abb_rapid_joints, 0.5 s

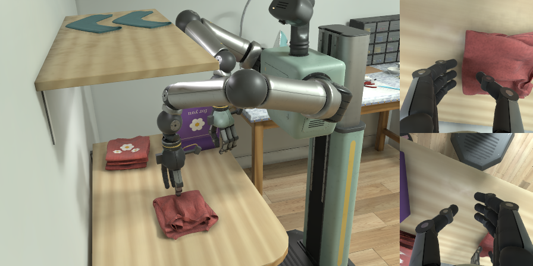R joints 123 15 -102 132 -66 20 94, 332 -26 98, 0 -1 -100, -41 91 -1, 30, tips 0 -25 145, 23 23 147, 0 23 146, -23 22 147. L joints 113 25 -116 99 -70 19 76, 538 126 55, -1 -2 -100, -7 100 -2, 36, tips 0 27 145, 23 -26 147, 0 -26 147, -23 -26 146. Torso joints 587. Base. Camera 708 1235 750, -21 -89 -41, -97 25 -5
T_ROB_R: MoveAbsJ [122.7,15.0,-102.4,132.5,-66.2,20.5,94.0], vmax, fine, tool0;
T_ROB_R: g_MoveTo 30.4;
T_ROB_R: Set_thumb [0.0,-24.9,145.0];
T_ROB_R: Set_index [23.0,23.2,146.6];
T_ROB_R: Set_middle [0.0,23.2,146.4];
T_ROB_R: Set_ring [-23.0,22.2,147.0];
T_ROB_L: MoveAbsJ [113.4,25.3,-116.0,99.2,-70.3,18.8,76.2], vmax, fine, tool0;
T_ROB_L: g_MoveTo 35.9;
T_ROB_L: Set_thumb [0.0,27.4,144.9];
T_ROB_L: Set_index [23.0,-25.8,146.6];
T_ROB_L: Set_middle [0.0,-26.1,146.5];
T_ROB_L: Set_ring [-23.0,-26.4,146.4];
Set_torso [587.5];
Set_base [0.0,0.0,0.0];

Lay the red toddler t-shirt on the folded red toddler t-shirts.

T_ROB_R: g_MoveTo 30.7;
T_ROB_R: Set_thumb [0.0,-24.8,145.1];
T_ROB_R: Set_index [23.0,23.3,146.5];
T_ROB_R: Set_middle [0.0,23.7,146.5];
T_ROB_R: Set_ring [-23.0,21.7,146.5];
T_ROB_L: MoveAbsJ [112.8,24.9,-116.4,99.2,-70.1,17.7,76.4], vmax, fine, tool0;
T_ROB_L: g_MoveTo 35.7;
T_ROB_L: Set_thumb [0.0,27.5,145.0];
T_ROB_L: Set_index [23.0,-25.7,146.7];
T_ROB_L: Set_middle [0.0,-26.0,146.6];
T_ROB_L: Set_ring [-23.0,-26.2,146.5];
